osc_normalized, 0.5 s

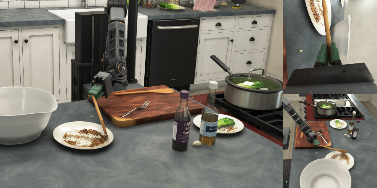R 470 -301 1024, 50 -80 -32, 17 -28 95, 11. Camera 2032 -1020 1638, -81 49 -33, 50 86 5

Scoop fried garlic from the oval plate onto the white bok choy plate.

[-0.027, -0.247, -0.065, -0.006, -0.002, -0.026, 1.00]
